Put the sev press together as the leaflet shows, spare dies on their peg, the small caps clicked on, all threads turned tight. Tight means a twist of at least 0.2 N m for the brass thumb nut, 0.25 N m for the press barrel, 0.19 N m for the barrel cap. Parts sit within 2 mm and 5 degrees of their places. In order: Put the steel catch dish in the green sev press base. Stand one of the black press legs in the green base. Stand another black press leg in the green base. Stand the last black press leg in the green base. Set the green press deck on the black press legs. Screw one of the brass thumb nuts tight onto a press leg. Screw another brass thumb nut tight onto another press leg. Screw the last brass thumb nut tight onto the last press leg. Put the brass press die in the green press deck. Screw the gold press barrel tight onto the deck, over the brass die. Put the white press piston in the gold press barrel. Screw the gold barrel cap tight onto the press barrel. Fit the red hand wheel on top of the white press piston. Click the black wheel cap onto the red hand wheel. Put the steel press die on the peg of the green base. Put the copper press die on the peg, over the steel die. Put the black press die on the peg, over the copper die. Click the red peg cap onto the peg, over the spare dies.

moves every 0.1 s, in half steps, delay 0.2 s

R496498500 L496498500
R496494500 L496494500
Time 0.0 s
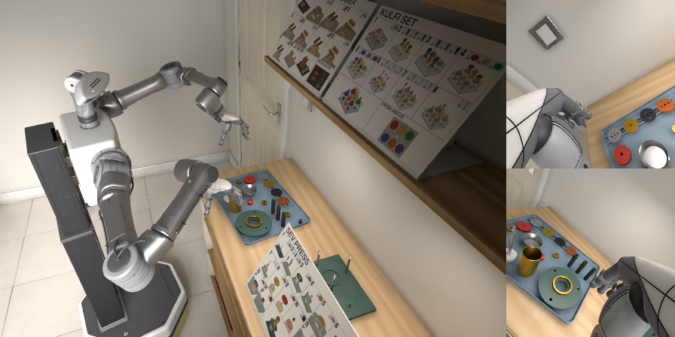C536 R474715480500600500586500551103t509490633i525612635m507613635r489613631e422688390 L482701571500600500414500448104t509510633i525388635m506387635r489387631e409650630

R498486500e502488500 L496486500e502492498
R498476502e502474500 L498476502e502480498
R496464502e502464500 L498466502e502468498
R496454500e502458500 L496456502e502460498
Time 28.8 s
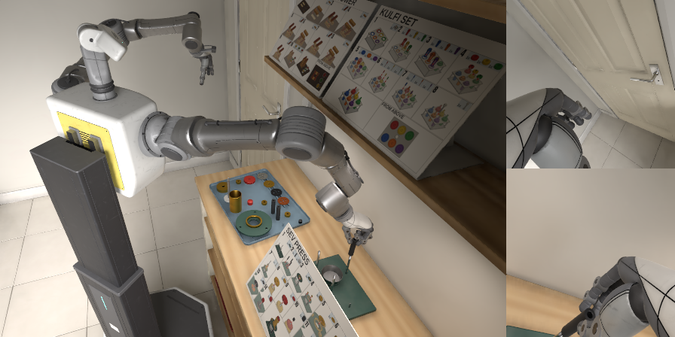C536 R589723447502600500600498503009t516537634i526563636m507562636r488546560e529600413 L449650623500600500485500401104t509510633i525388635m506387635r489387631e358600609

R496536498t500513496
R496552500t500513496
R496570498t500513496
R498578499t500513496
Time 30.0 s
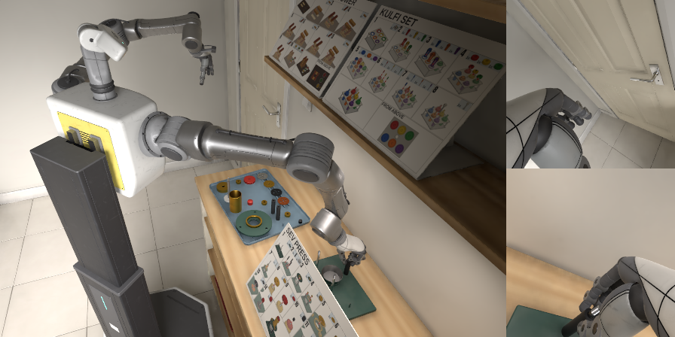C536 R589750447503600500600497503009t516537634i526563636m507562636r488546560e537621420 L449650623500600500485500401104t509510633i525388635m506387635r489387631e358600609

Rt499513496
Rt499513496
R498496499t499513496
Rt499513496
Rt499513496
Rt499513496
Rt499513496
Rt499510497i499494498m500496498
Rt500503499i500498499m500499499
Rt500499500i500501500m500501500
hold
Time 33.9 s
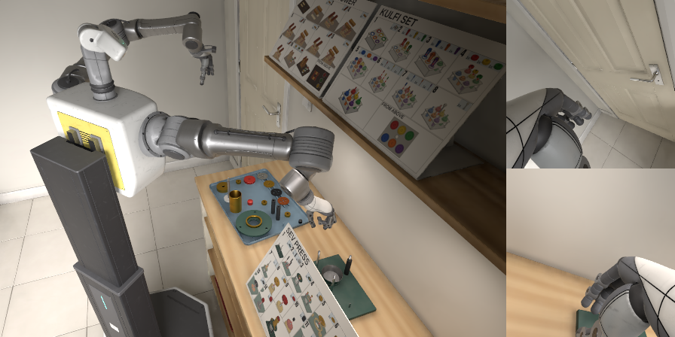C536 R564735480502600500600498495026t515529634i526572636m507572636r490543571e538617423 L449650623500600500485500401104t509510633i525388635m506387635r489387631e358600609

R428516588500506500500
R426516587500506500500
R426516587499504502500
R428516584499504502500
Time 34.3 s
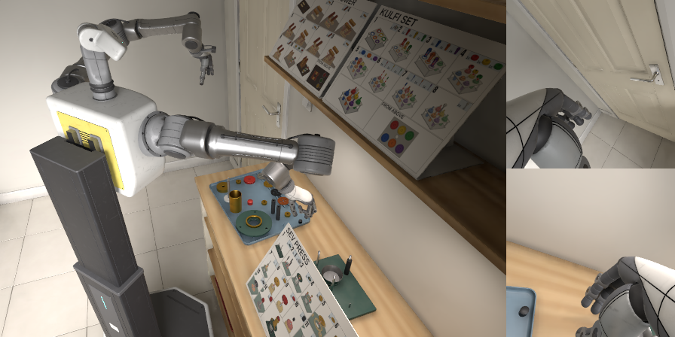C536 R549739498501600500600499491026t515529634i526572636m507572636r490543571e543630436 L449650623500600500485500401104t509510633i525388635m506387635r489387631e358600609

R432514581502506501500
R441510568
R455508551500504500500
R474504527
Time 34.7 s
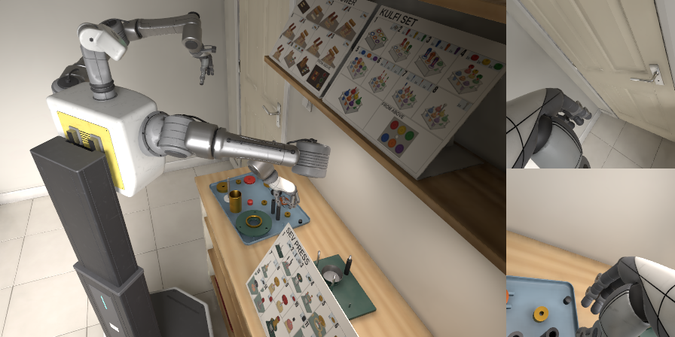C536 R535742515500600500599500487026t515529634i526572636m507572636r490543571e544644452 L449650623500600500485500401104t509510633i525388635m506387635r489387631e358600609

hold
hold
hold
hold
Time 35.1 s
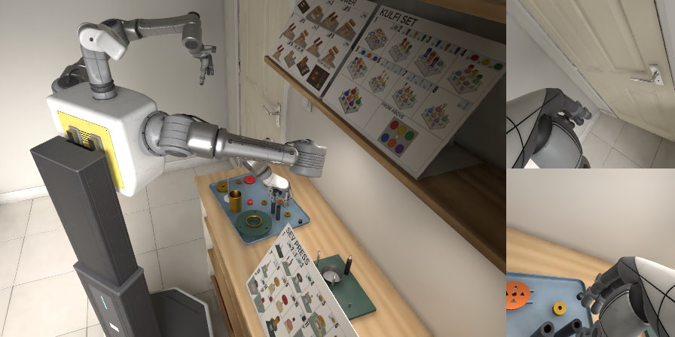C536 R531743520500600500599500486026t515529634i526572636m507572636r490543571e543650460 L449650623500600500485500401104t509510633i525388635m506387635r489387631e358600609

hold
R497522501
R498544499
R496548498
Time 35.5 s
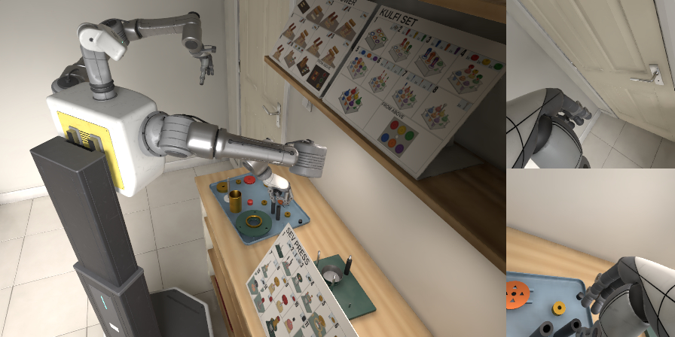C536 R531743520500600500599500486026t515529634i526572636m507572636r490543571e543650460 L449650623500600500485500401104t509510633i525388635m506387635r489387631e358600609

R498536499
R496520498
hold
hold
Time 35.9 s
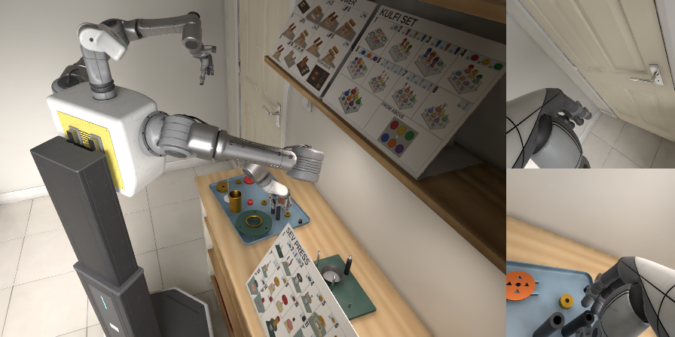C536 R531753520500600500599500486026t515529634i526572636m507572636r490543571e542655461 L449650623500600500485500401104t509510633i525388635m506387635r489387631e358600609

Rt500502500i500497500m500498500
Rt501505500i500494500m500494500
Rt501505500i500494500
Rt501505500i500494500m500494500
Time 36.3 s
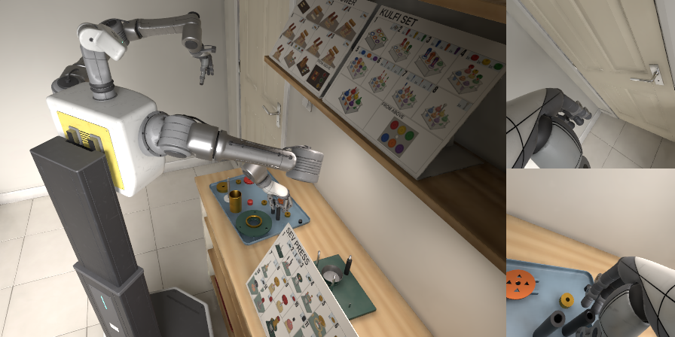C536 R530753520500600500599500486024t515530634i526570636m507571636r490543571e542656461 L449650623500600500485500401104t509510633i525388635m506387635r489387631e358600609

Rt501504500i500494500m500494500
Rt501504500i500494500m500494500
Rt500499500i500499500m500494500
Rt500504499i499497499m500498499
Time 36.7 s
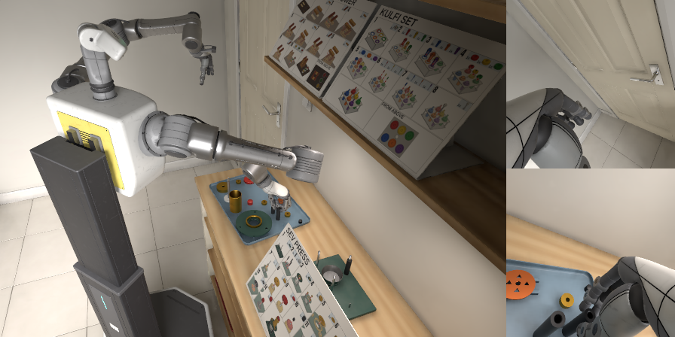C536 R531753520500600500599500486012t516535635i526564636m507563636r490543571e542656461 L449650623500600500485500401104t509510633i525388635m506387635r489387631e358600609

Rt501511497i499495498m500497498r500501498
Rt502514496i499494498m500497497r500500497
R498494499t501512497r500500497
R498474499t501512497i498493498m499495498r500500497
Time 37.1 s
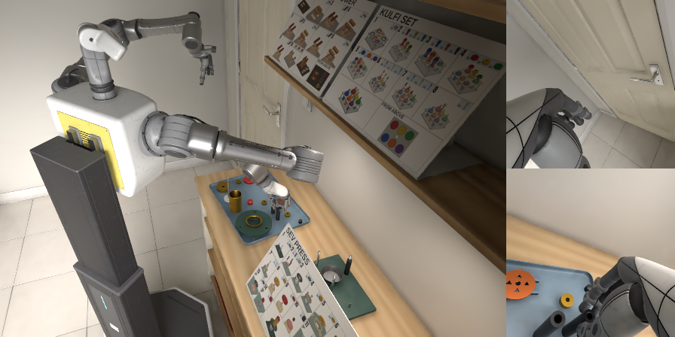C536 R531753520500600500599500486010t516535634i526562636m507561636r490544570e542656461 L449650623500600500485500401104t509510633i525388635m506387635r489387631e358600609

R500452496t501512497m499494498r500500497
R511438472500508500500t501512497r500500497
R523434444500516500500t501512496i499492497r500500497
R534442423500520500500t501514496i499491497m500494497r500501497
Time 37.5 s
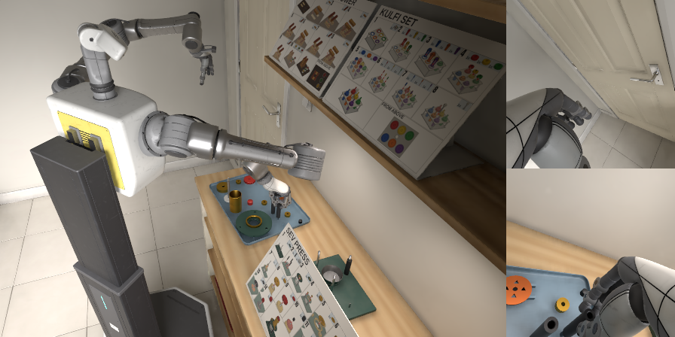C536 R531747519500600500599500486009t516536635i526563636m506561636r490544566e543653460 L449650623500600500485500401104t509510633i525388635m506387635r489387631e358600609

R539454410500524500500t501515495r500501497
R541462406499526502500t501516495m500493497r500501497
R541464406499526502500t501515495
R540464408500524500500t501515495r499501499
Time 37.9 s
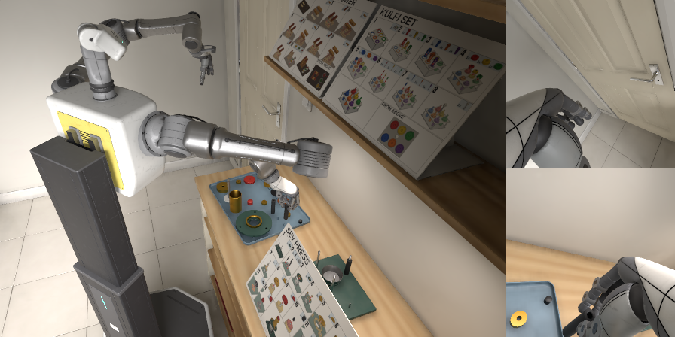C536 R539736503500600500595500470009t516536634i527562636m507561635r490544562e544640447 L449650623500600500485500401104t509510633i525388635m506387635r489387631e358600609

R541462406498526499500t501515495i497491497r499502499
R541462406498526499500t501515496
R543462407500526500500t501515496
R543464407500524500500t501515495
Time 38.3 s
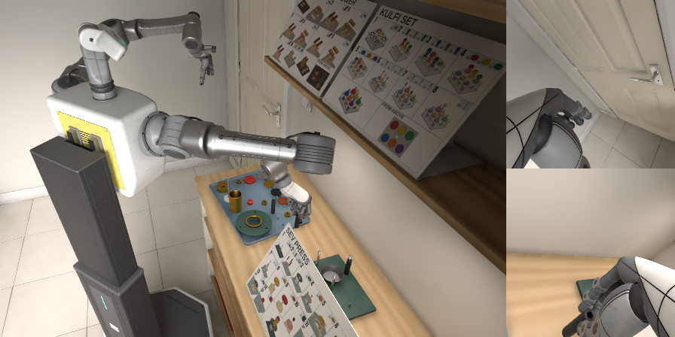C536 R548729484500600500589500454009t516537634i526562636m507561636r489546560e542627433 L449650623500600500485500401104t509510633i525388635m506387635r489387631e358600609

R541464406500524500500t501515495
R540468408498526499500t501515495
R537474413498524499500t501515495
R530492432499518502500t501515495
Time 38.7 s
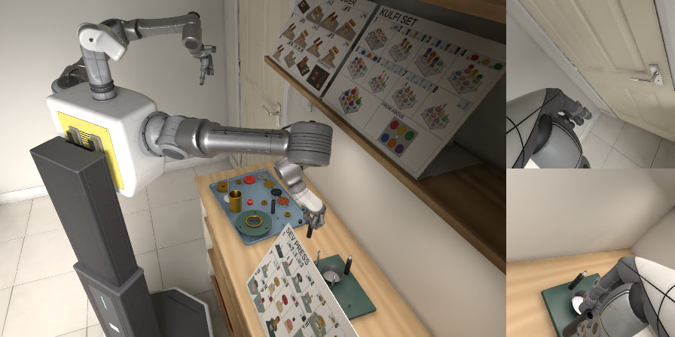C536 R557722465500600501579500439009t516536634i526562636m507561636r489547560e536612421 L449650623500600500485500401104t509510633i525388635m506387635r489387631e358600609

R519508451500512500500t501515495
R509512475500506500500t501515495
Rt501515495
Rt501515496
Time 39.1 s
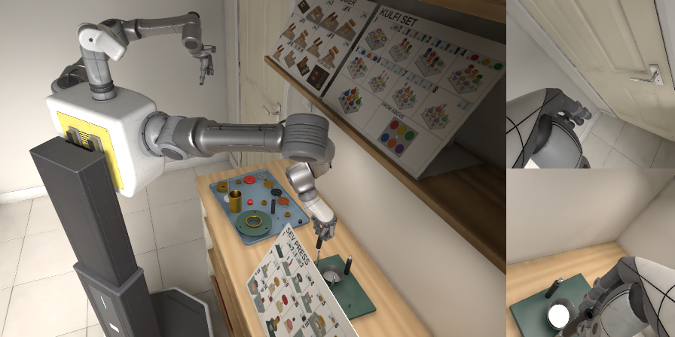C536 R563722452500600500571500430009t516536634i526562636m507561636r489547560e532605417 L449650623500600500485500401104t509510633i525388635m506387635r489387631e358600609

R496496500t501515496
Rt501515495
Rt501515495
R497500501499500497500t501515495
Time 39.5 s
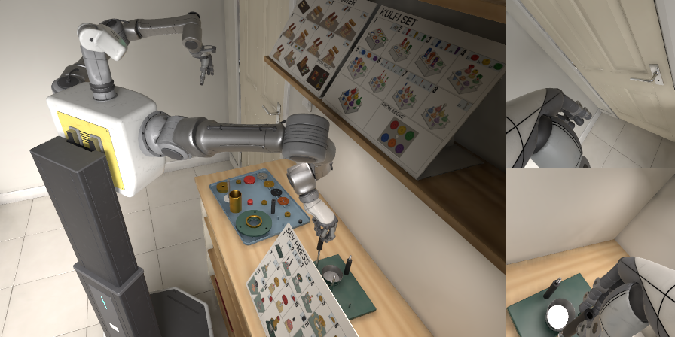C536 R563722452500600500571500429009t516536635i526562636m507561636r489547560e532605416 L449650623500600500485500401104t509510633i525388635m506387635r489387631e358600609

R496506503499500493500t501515495
R495512502499500493500t501515495
R496518500t501515495
R496526498t501515495
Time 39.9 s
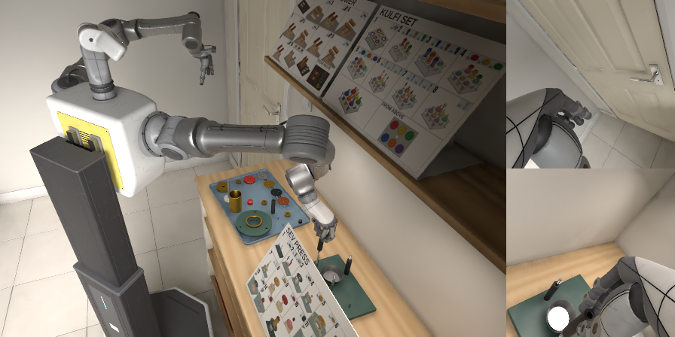C536 R563723452502600500571498429009t516536634i526562636m507561636r489547560e533606417 L449650623500600500485500401104t509510633i525388635m506387635r489387631e358600609

R496536498t501515495
R496550500t501515495
R498568499t500515495
R496578498t500515495e521564529
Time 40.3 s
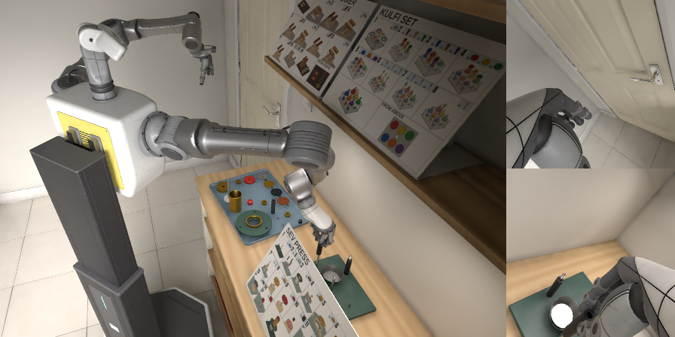C536 R563730452503600500571497429009t516536634i526562636m507561636r489547560e535611419 L449650623500600500485500401104t509510633i525388635m506387635r489387631e358600609

R496574498t500515495
R497558501t500515495
R496538498t500515495
R496520500t500515495
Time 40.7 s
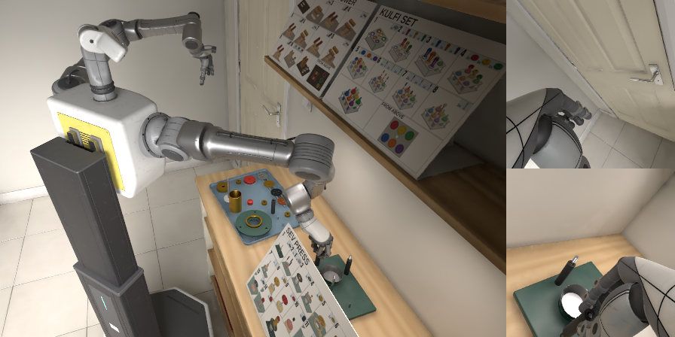C536 R563746452503600500571498429009t516536634i526562636m507561636r489547560e539623423 L449650623500600500485500401104t509510633i525388635m506387635r489387631e358601609

Rt500515495
R498500499t500515495
R498498499t500515495
Rt500515495
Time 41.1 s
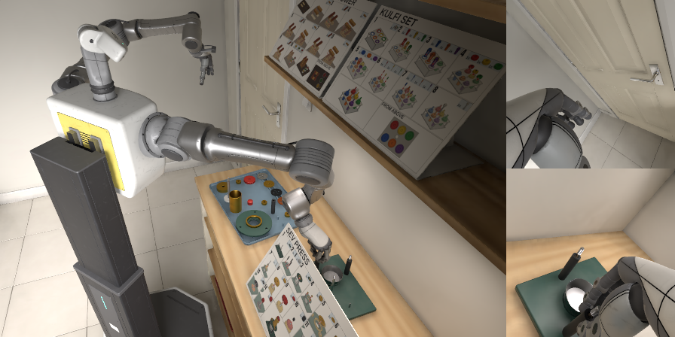C536 R563750452503600500571497429009t516536634i526562636m507561636r489547560e540628425 L449650623500600500485500401104t509510633i525388635m506387635r489387631e358601609

Rt500508498i499495499m500497499
Rt500500501i500500501m500499500
Rt500499500i500501500m500501500
hold
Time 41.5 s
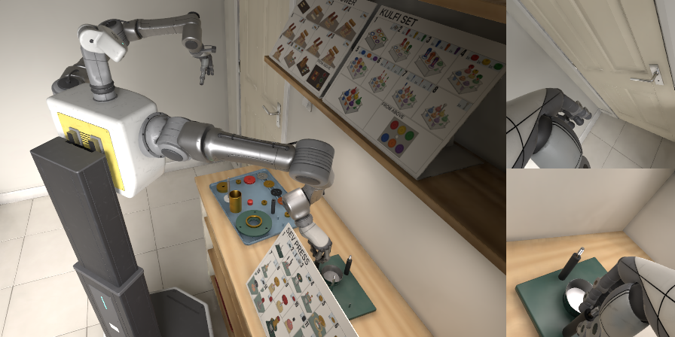C536 R563750452503600500571497429010t516536634i526563637m507561636r489547560e540628425 L449650623500600500485500401104t509510633i525388635m506387635r489387631e358601609

Rt500500499i500501499m500501499
Rt500499499i500501499m500501499
Rt499496499i499505499m500505499
Rt499494500i499508500m500510500r500498505
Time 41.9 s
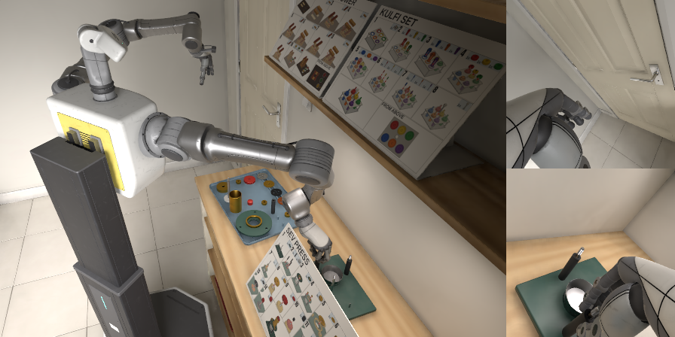C536 R563750452503600500571497429013t516534634i526564636m507563636r489547560e540628425 L449650623500600500485500401104t509510633i525388635m506387635r489387631e358601609

Rt499496500i500506500m500508500r500499505
Rt500499500m500503500r500499506
R498496499t500501500r501499506
R498492499
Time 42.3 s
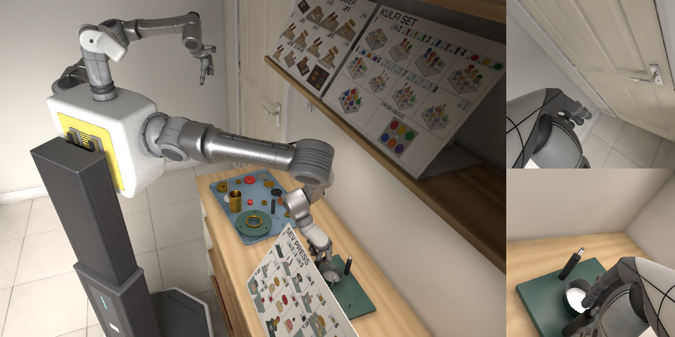C536 R563750452503600500571497429026t515529634i525571636m507572635r489545565e540628425 L449650623500600500485500401104t509510633i525388635m506387635r489387631e358601609

R497486501r500499504
R496478500t500501500r500499502
R496480498
R496488498
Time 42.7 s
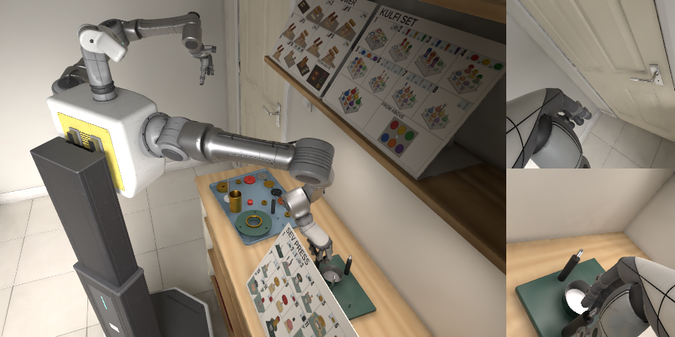C536 R563748452503600500571497429024t515530634i526571636m507571635r489544571e539627425 L449650623500600500485500401104t509510633i525388635m506387635r489387631e358601609

hold
hold
hold
R498474499t500498500i500501499m500502500
R496450503
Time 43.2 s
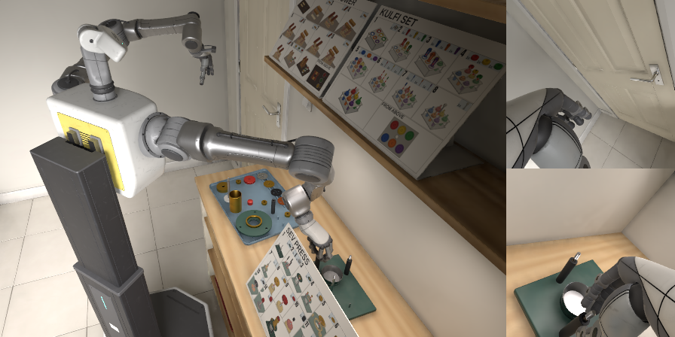C536 R563746452503600500571497429024t515531634i526571636m507571635r489543571e539625424 L449650623500600500485500401104t509510633i525388635m506387635r489387631e358601609

R489430517500496500500i500501500m500501500
R478428536500492500500
R466448563500488500500
R457478584502486501500
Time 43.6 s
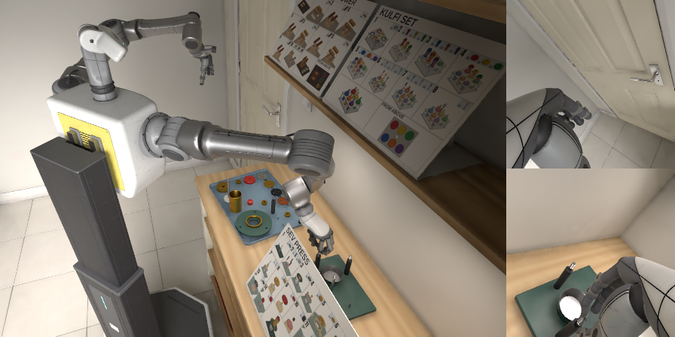C536 R562736455503600500572497431027t515529634i526572635m507572635r489543571e538619422 L449650623500600500485500401104t509510633i525388635m506387635r489387631e358601609

R454502595501484503500
R453512597499482502500
R451516596499482502500
R450516593500482500500
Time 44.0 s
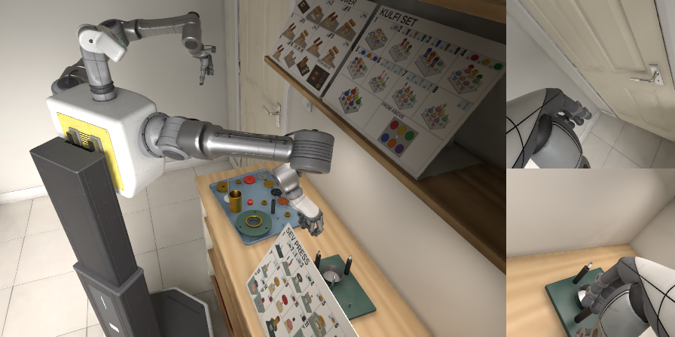C536 R554732472502600500579498438027t515529634i526572635m507572635r489543571e539621426 L449650623500600500485500401104t509510633i525388635m506387635r489387631e358601609

R450516593500482500500
R449516595502484501500e513558577
R452516594501484503500
R454516595499482502500
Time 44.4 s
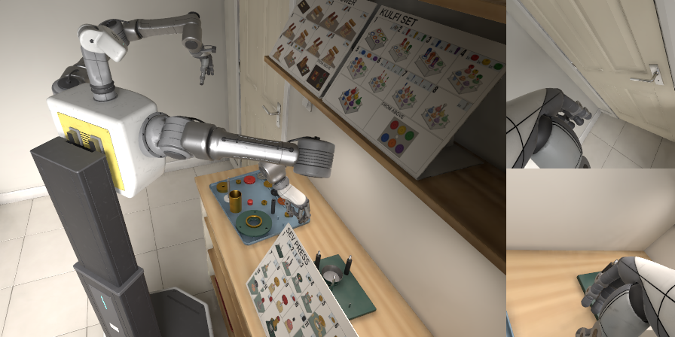C536 R544736491502600500586498449027t515529634i526572635m507572635r489543571e543633438 L449650623500600500485500401104t509510633i525388635m506387635r489387631e358601609

R452516594500482500500
R450516593502482501500
R454516591502484501500
R456514587500484500500
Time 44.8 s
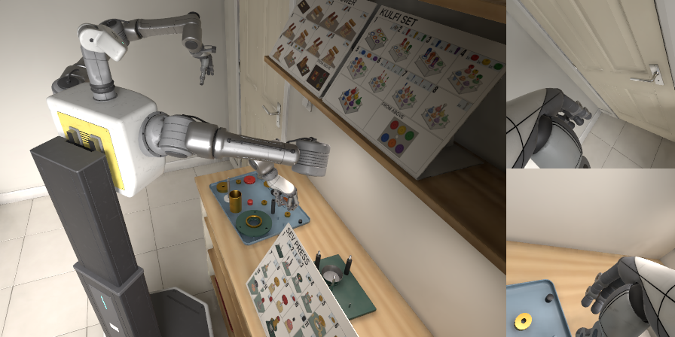C536 R535740511501600500592499460027t515529634i526572635m507572635r489543571e544644454 L449650623500600500485500401104t509510633i525388635m506387635r489387631e358600609

R461512572500486500500
R469506554500490500500
R483502527
hold
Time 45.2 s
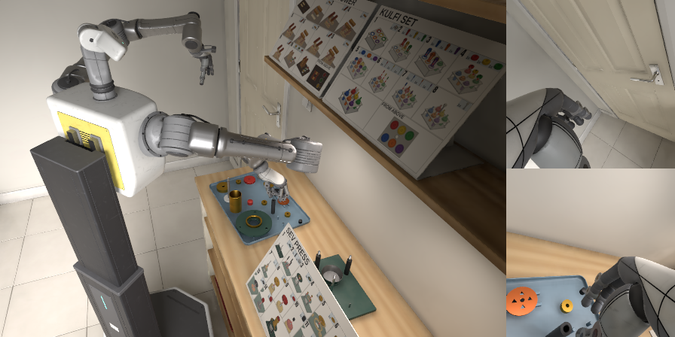C536 R527743528500600499595500470027t515529634i526572635m507572635r489543571e542653470 L449650623500600500485500401104t509510633i525388635m506387635r489387631e358600609

R498498499
hold
R496502498
R498522499
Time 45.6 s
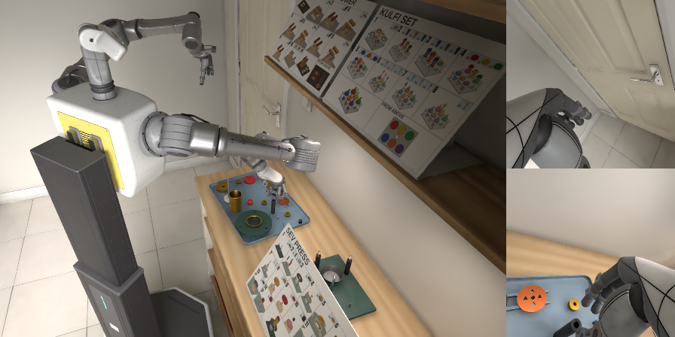C536 R525743530500600499596500471027t515529634i526572635m507572635r489543571e541654473 L449650623500600500485500401104t509510633i525388635m506387635r489387631e358600609

R498542499
R498546499
R497536496
R497520496
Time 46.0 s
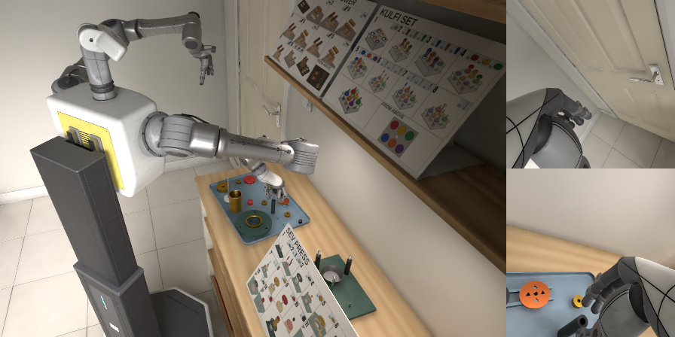C536 R526749530500600499596500471027t515529634i526572635m507572635r489543571e540657474 L449650623500600500485500401104t509510633i525388635m506387635r489387631e358600609

hold
hold
hold
Rt500503500i500496500m500497500
Rt501505500i500495500m500496500
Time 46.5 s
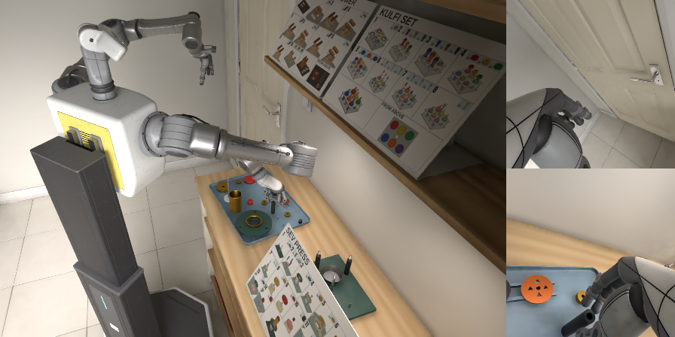C536 R526753530500600500596500471027t515529634i526572635m507572635r489543571e539660474 L449650623500600500485500401104t509510633i525388635m506387635r489387631e358600609

Ri500495500m500496500
Rt501504500i500495500m500496500
Rt500503500i500495500m500496500
Rt500503500i500494500m500496500
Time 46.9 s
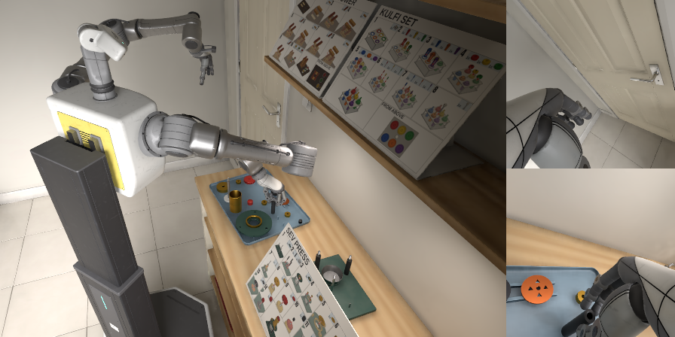C536 R526753530500600500596500471018t516533634i526567636m507568635r489543571e539660474 L449650623500600500485500401104t509510633i525388635m506387635r489387631e358600609

Rt501503500i500494500m500495500
Rt500499500i500499499m500495500
Rm500495500
Rt500502499i499497499m499500500
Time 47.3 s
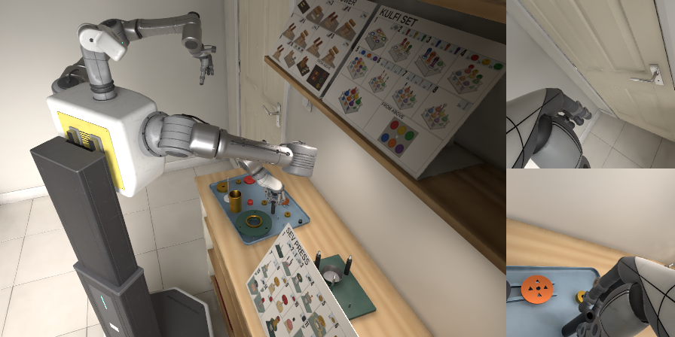C536 R526753530500600500596500471012t516535634i526562636m507563635r489543571e539660474 L449650623500600500485500401104t509510633i525388635m506387635r489387631e358600609

Rt501509498i499494499m500499499r500500499
Rt501514497i499493499m500498498r500500497
R497484501t501510498
R497460501t501510497i498493498m500497498r500500497
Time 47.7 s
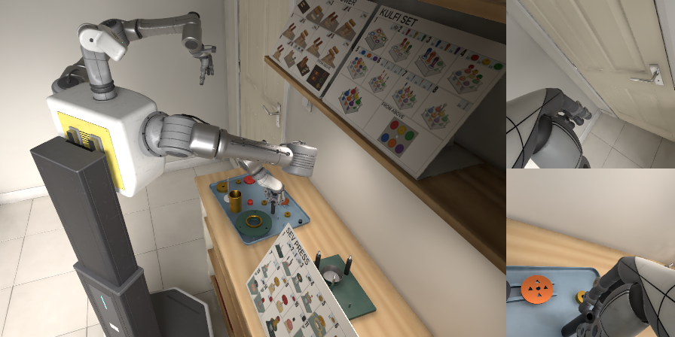C536 R526753530500600500596500471010t516535634i526561636m507561635r489543571e539660474 L449650623500600500485500401104t509510633i525388635m506387635r489387631e358600609

R502434488500502500500t501510497i498492497m500496498r500500497
R512418465500506500500t501510497r500500497
R523422440500512500500t501512497i498491497r500500497
R534438420500518500500t501513496m499496498r500501497
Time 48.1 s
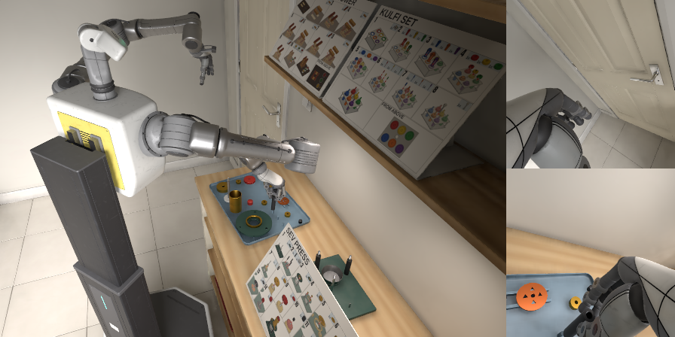C536 R526744528500600500595500470009t516536634i526561636m507561634r489543567e541655473 L449650623500600500485500401104t509510633i525388635m506387635r489387631e358600609

R540454404500520500500t501514495m499495498r500501497
R543468398500522500500t501514495i498490496r500501497
R544476397499522502500t501514496r500501498
R544478397497522501500t501513496r500501498
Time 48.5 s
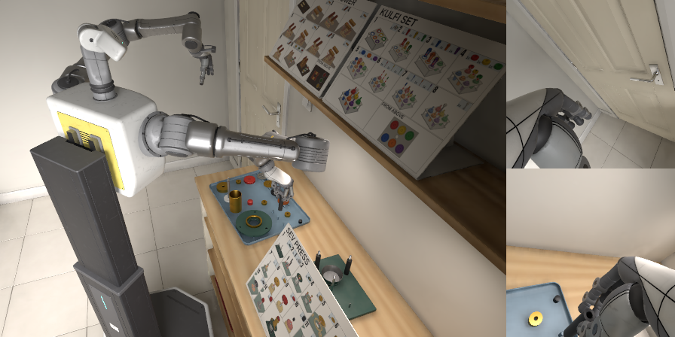C536 R534732512500600501591500459008t516536634i526562636m506560634r489544563e545643458 L449650623500600500485500401104t509510633i525388635m506387635r489387631e358600609

R543478398498522499500t501514496i497490496r500501499
R541480397498524499500t501514496m500497499r500502499
R542480396500524500500t501514496
R544480397500522500500t501514496
